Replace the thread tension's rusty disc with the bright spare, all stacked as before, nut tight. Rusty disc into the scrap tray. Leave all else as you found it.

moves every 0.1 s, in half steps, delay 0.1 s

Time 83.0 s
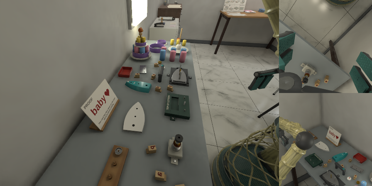C540 R591561310500600500520500402112e621482424

hold
R487500500501514504500
R470502500499536508500
R451502499499558515500e529468472
R434504502501576520500e537454452
R422504504507590522500e541444421
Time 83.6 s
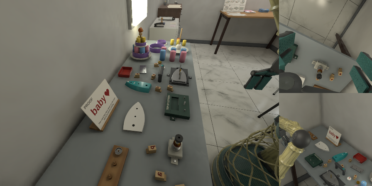C540 R583561310493600501488500401112e625478421

R416502504511598523500e543438392
R416504504515600523500e535444368
R415504505520600520500e519458352
R417504506522598516500e503476346
R425504503521590512500e487494355
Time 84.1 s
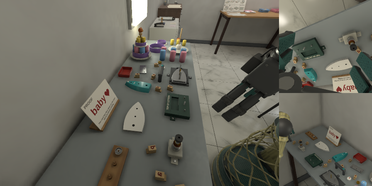C540 R561563311486596526414501450112e634465392

R437502503521576507500e476508377
R451502501518560504500e475518406
R468502501511538504500e481516442
Re492506476
R500498500502502501500
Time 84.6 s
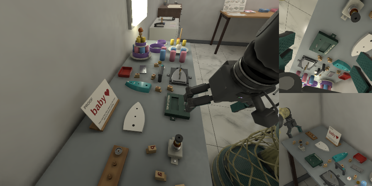C540 R547563312502590543400500503112e628467364

R502498501
R500502500500500500460
R491508497491512501460
R480516491480530503460
R462532486473542505460e464520523
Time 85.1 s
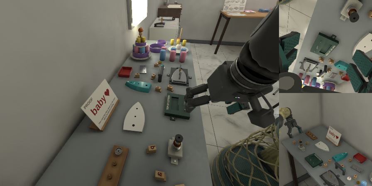C540 R546564311504592539400500510089e627467363

R453548483470546506469e456526522
R451560482471546511500e459524519
R456566482472544513500e471518509
R463564485473544516500e497504484
R472558488474546518500e521490461
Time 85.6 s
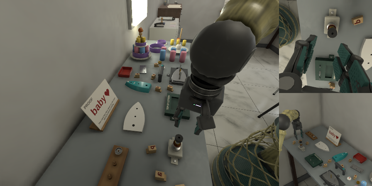C540 R534579306507599511413500550045e618473367

R482546491482546515500e531486437
R491538497491546507500e533490414
R494526498497534503500e525496426
R498510499
hold
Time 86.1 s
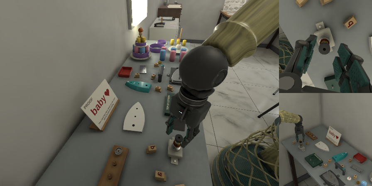C540 R530589305500600500437501578045e624471351

R501500503
R501502498502500501500
hold
R503502499500500500489
R504514499e505502481
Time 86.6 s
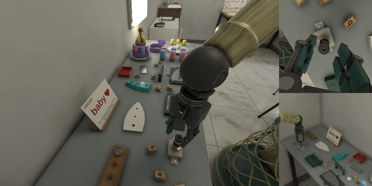C540 R530589305500600500437500578045e624471349

R505526498e507506462
R504528495e505508463
R501520498e501506473
R499510502
hold
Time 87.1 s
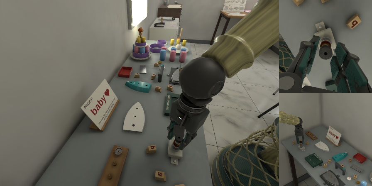C540 R531595305500600500437500578034e625473342

hold
R500500500500500500466
hold
hold
hold
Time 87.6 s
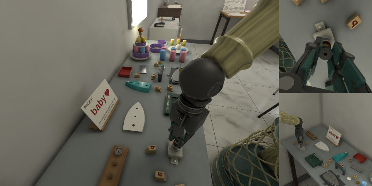C540 R531595305500600500437500578021e625473342

R501498498500490500500
R501498498500450500500
R501498498500410500500e470502572
R501498498500392500500
R501498498498388499500e459512591
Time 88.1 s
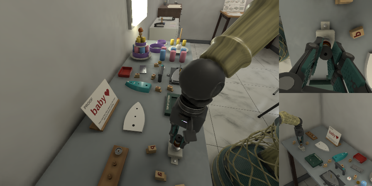C540 R531595305500600500410500543021e622473349

R501498498498388499500
R501500498498388499500e455524590
R501500498499388497500
R501500496499388497500e455536584
R501500496499390497500
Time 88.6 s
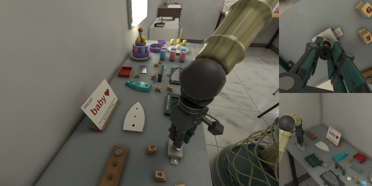C540 R531595305500600500424500435021e609479375

R501498496499390497500e456544575
R501500496499388497500
R501500496499388497500e458548563
R501500496501388498500e459550560
R501498496500388500500
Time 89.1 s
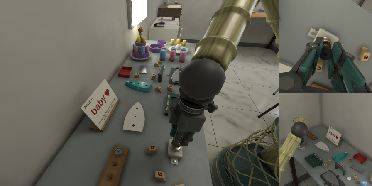C540 R531595305500600501517501401021e598491393

R501498496498390499500e466550547
R501498496501390498500
R502498494501388498500e469552538
R502498494500388500500
R502498494498388499500e473550533
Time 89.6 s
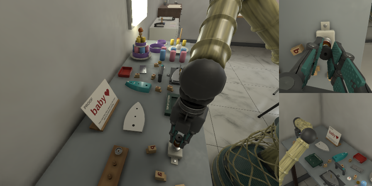C540 R531595305500600501589501455021e592501401

R502498494499390497500
R502498494499390497500e475546527
R502498494499388497500
R502498494499390497500e478546520
R502498494500390500500
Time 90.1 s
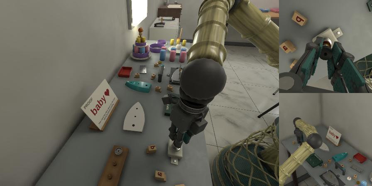C540 R531595305499600501584500553021e586512409

R502498494500390500500e482542515
R502498494500394500500
R502498494501394498500e483536511
R502498494501394498500
R502498494500394500500e485534507
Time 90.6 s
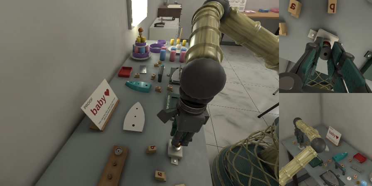C540 R531595305500600500500500600021e581523413

R502498494500394500500
R502498494500396500500e488532504
R502498494500396500500
R502498494500426500500
R502498494500468500500
